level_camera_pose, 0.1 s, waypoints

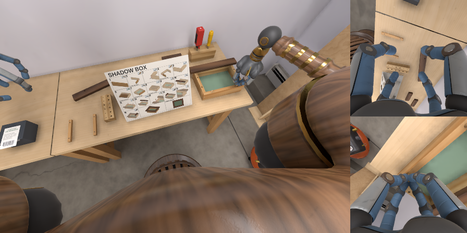R 391 641 530, -1 100 0, -27 0 96, 3, tips 0 -11 178, 12 0 178, 1 11 179, -11 0 178. L -657 439 342, 0 100 0, -98 0 21, 88, tips 0 54 179, 53 0 179, 0 -54 179, -54 0 179. Base. Camera 743, 0 91 42, 100 0 0
R598660383499600500473500596003t500500500i500500500m500500500r500500500 L336610336500600500402500521088t500500500i500500500m500500500r500500500 B500500500

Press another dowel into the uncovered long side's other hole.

R598662382499600500473500596000t501505498i493500496m501492495r508500495 L336610336501600501402501521089i501500501
